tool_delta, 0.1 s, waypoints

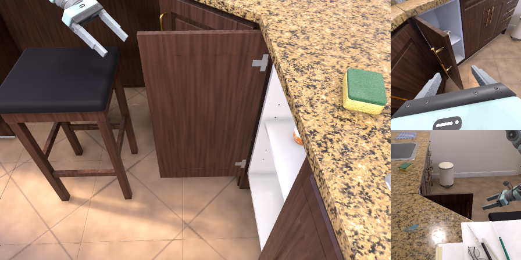R -250 472 786, 70 61 -38, -48 0 -88, 88. Base. Camera 1288, 0 74 67, 100 0 0

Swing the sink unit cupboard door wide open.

done
